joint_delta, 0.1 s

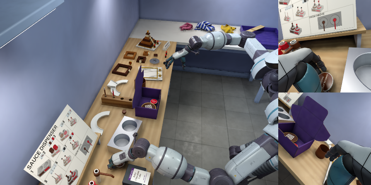R joints 70 86 -42 114 76 -52 17, 669 -467 220, 10 2 -99, 97 23 10, 119, tips 21 -14 152, 30 129 153, 6 129 155. L joints 69 31 -26 74 25 -68 49, 947 360 27, 13 -22 -97, -87 -49 -1, 63, tips 21 -17 153, 30 -101 155, 5 -100 155. Torso joints 450. Base. Camera 684 1038 1234, 15 -74 -66, -98 -19 -1

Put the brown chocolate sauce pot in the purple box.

Rt500500500i500501500m500500500 L500500500500500500500493t500497500i500505500m500505500
